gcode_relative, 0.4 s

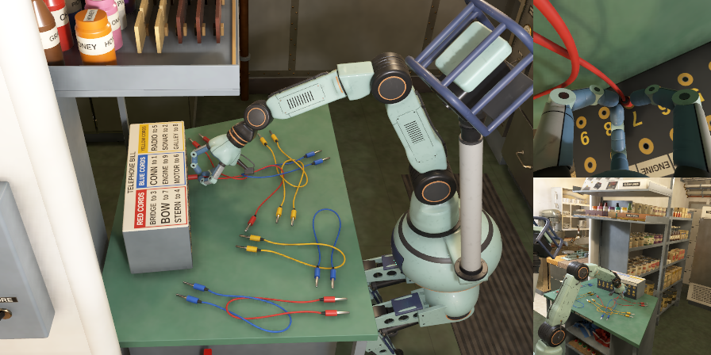R 651 22 37, 67 15 -72, 50 63 60, 14, tips 0 -14 131, 14 12 132, -13 0 131. Base. Camera 521 1277 1112, -4 -76 -65, -100 3 2

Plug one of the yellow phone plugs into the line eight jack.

G91 G1 X-20.9 Y-2.2 Z36.7 A-1.7 B9.0 C-4.2 S16.6
M100 (thumb) 0.0 -3.0 1.7
M100 (index) -0.5 -2.5 -0.2
M100 (middle) -0.9 7.6 1.6
